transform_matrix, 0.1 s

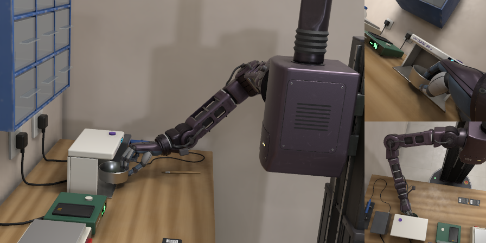R 448 -325 38, 45 34 -83, 82 22 54, 0, tips 12 34 103, 19 46 105, 5 46 105, -8 36 47, -18 35 43. Camera 271 1085 594, 2 -96 -27, -100 -4 7
matrix: -0.365 0.815 0.450 0.448 0.914 0.222 0.340 -0.325 0.177 0.535 -0.826 0.038; gripper: 0.000; thumb: 0.012 0.034 0.103; index: 0.019 0.046 0.105; middle: 0.005 0.046 0.105; ring: -0.008 0.036 0.047; little: -0.018 0.035 0.043

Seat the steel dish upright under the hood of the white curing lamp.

matrix: -0.363 0.815 0.452 0.476 0.915 0.221 0.337 -0.325 0.175 0.536 -0.826 0.032; thumb: 0.011 0.038 0.102; index: 0.019 0.043 0.103; middle: 0.005 0.043 0.104
